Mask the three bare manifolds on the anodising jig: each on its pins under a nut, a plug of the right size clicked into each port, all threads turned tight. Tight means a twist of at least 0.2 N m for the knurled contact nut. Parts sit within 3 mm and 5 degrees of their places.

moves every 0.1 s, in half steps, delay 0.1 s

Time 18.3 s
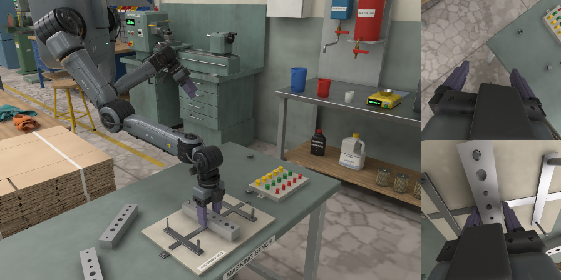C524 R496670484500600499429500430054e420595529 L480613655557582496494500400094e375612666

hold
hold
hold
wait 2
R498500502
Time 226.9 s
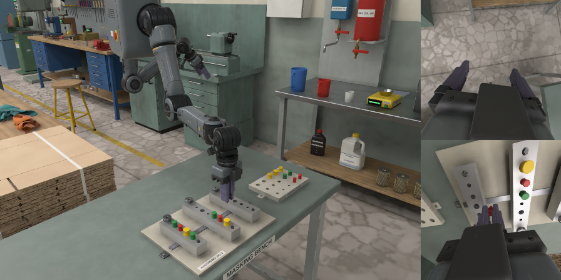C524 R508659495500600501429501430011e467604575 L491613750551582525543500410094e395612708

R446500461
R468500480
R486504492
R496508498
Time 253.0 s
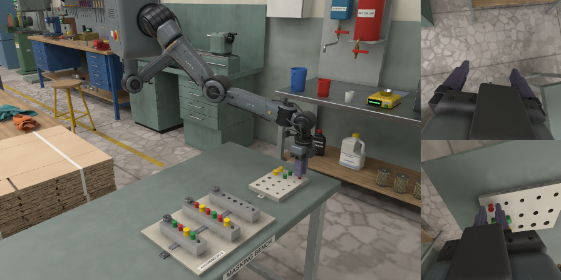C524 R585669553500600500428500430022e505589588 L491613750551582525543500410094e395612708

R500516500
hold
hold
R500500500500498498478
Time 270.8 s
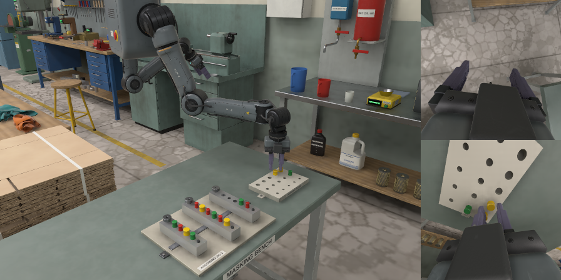C524 R562666562500600500400500509028e482605597 L491613750551582525543500410094e395612708

hold
R500516498
R500530498
R500526500
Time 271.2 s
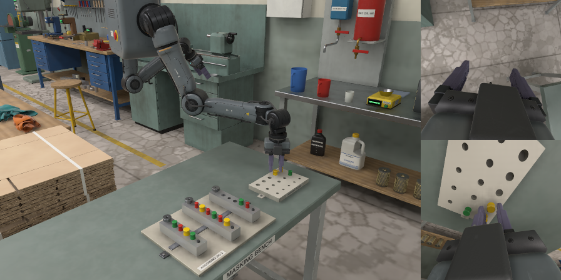C524 R562669562500600500400500509028e483605598 L491613750551582525543500410094e395612708

R500514500
R500506498
hold
hold
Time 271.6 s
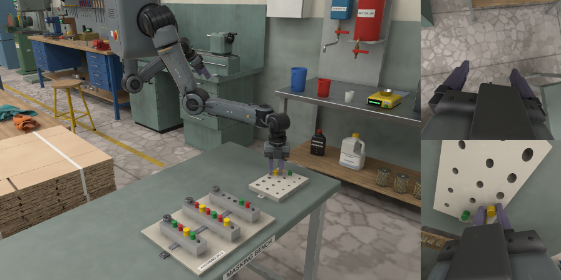C524 R562672562500600500400500509028e484605599 L491613750551582525543500410094e395612708

R500500500500500500472
hold
hold
hold
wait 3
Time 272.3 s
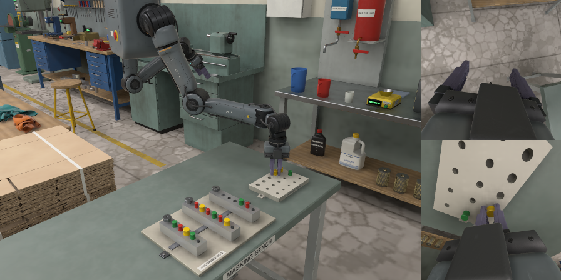C524 R562672562500600500400500509017e484605599 L491613750551582525543500410094e395612708

hold
R500482500
R496462494500498500500
R482448476500490500500
R467444454500478500500
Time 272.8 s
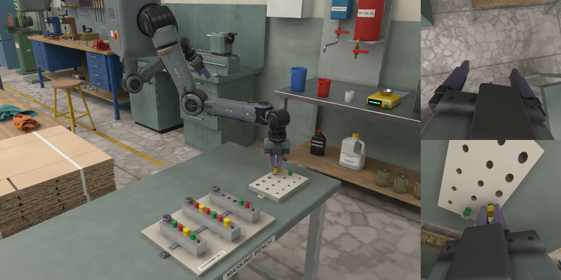C524 R561666561500600500400500507017e482605597 L491613750551582525543500410094e395612708

R447462429500464500500
R433484409500456502500
R425496401500452502500
R423498399500450500500
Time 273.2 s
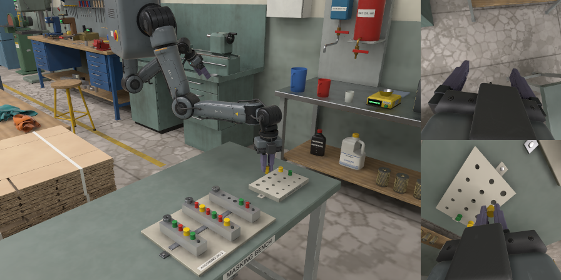C524 R549659544500600500402500479017e474607591 L491613750551582525543500410094e395612708

R423500399500448500500
R425502399498450500500
R425500397498454500500
R427500401500460500500
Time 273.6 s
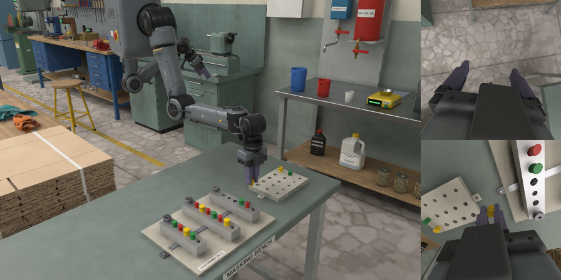C524 R531659521500600500418500443017e469608587 L491613750551582525543500410094e395612708

R439500417500474500500
R453500435498488500500
R470500462498496502500
R486502482
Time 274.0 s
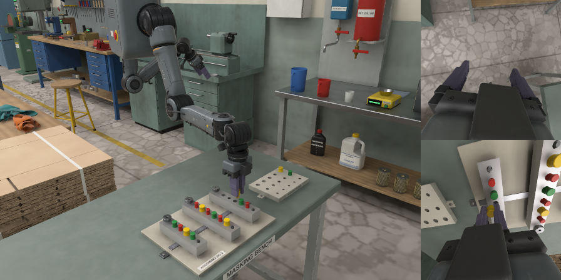C524 R519659504500600500429500430017e468606580 L491613750551582525543500410094e395612708

R496504494500500500500
R500506498
R500506500
hold
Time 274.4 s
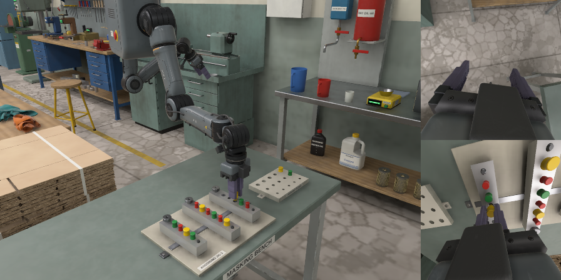C524 R518660503500600500429500430017e468605579 L491613750551582525543500410094e395612708

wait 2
R500504502
R500510500
R500512500
R500510500
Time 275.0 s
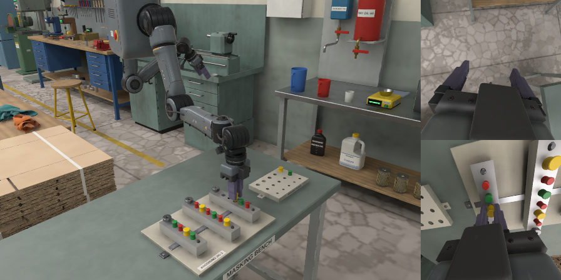C524 R518661503500600500429500430017e468605579 L491613750551582525543500410094e395612708

hold
hold
hold
R498512502
